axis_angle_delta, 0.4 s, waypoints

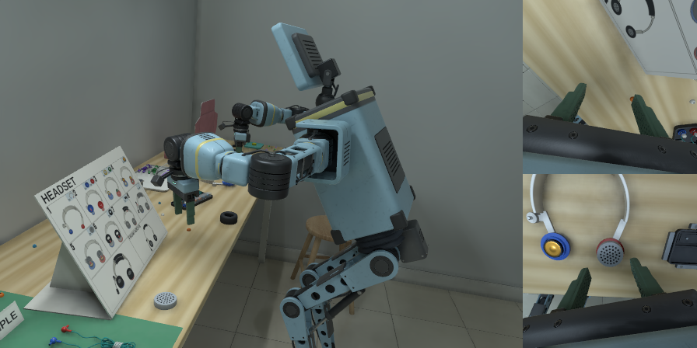R 537 -151 94, 0 1 -100, 52 -86 -1, 60. L 369 497 90, -5 -8 -100, 87 -48 -1, 70. Base. Camera -253 1421 586, 37 -88 -30, -90 -42 10

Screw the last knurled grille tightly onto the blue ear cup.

right position: 0.0 0.0 0.0
left position: -6.8 13.8 0.1; rotation: 0.83 -0.45 0.33 2.6; gripper: 6.9
base: 0.0 0.0 0.0
